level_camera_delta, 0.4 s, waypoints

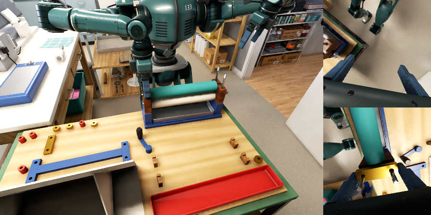R -64 364 534, 0 100 0, 19 0 -98, 84. L 361 271 727, -17 97 19, 75 0 66, 94. Base. Camera 548, 0 66 75, 100 1 0

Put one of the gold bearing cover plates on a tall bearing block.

R500515500500500500490 L500500500 B500500500
